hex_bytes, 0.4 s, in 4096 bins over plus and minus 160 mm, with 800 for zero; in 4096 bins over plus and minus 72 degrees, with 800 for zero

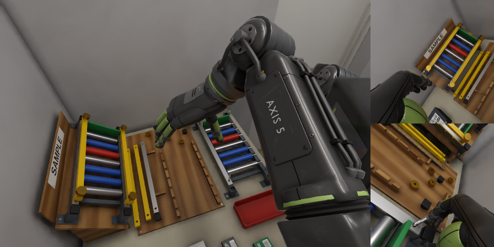R 15 726 772, 0 100 -1, -95 0 -32, 28, tips 15 25 124, 24 68 125, 6 69 125, -10 40 66, -21 39 59. L -9 322 293, 0 100 0, 99 0 -13, 96, tips 15 12 123, 21 -106 124, 4 -106 125, -13 -107 122, -28 -104 102. Base. Camera 782, -5 70 72, 100 6 0

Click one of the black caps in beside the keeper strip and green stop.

8027FE80C802804800CCC7FF83D8008007BF8008007BF800800800800800800800800800800800800800000800800800800800800800800800800800800800800800800800800
